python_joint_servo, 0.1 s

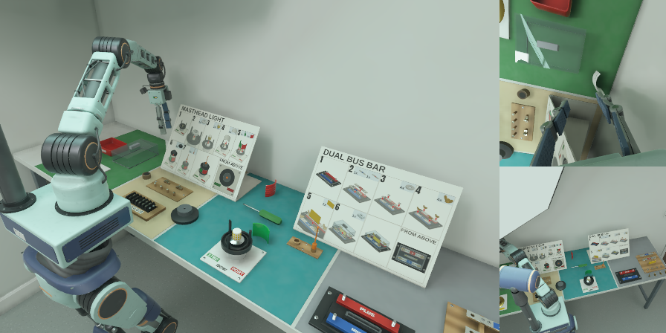R joints -26 50 0 62 -6 68 94, 610 252 150, 4 -10 -99, 91 42 -1, 62. Torso joints 400. Base. Camera -367 -749 712, 76 42 -49, 51 -86 4
arm.servo_j([-0.454, 0.870, 0.002, 1.089, -0.113, 1.194, 1.638])
arm.gripper.move(0.062)
torso.move(0.400)
base.move(0.000, 0.000, 0.000)

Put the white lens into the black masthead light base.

arm.servo_j([-0.442, 1.009, 0.004, 0.884, -0.103, 1.243, 1.618])
